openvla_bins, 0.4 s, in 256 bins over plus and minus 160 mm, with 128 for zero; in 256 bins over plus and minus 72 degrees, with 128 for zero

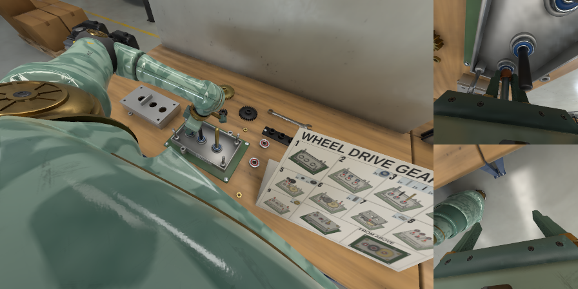R 445 512 177, 1 50 86, 77 55 -32, 110. L -110 -64 586, -42 34 84, -28 83 -48, 23. Base. Head 40 60. Camera 538, 0 -50 -87

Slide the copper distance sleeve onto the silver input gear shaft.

128 128 128 128 128 128 255 128 131 132 128 128 128 0 128 128 128 128 128
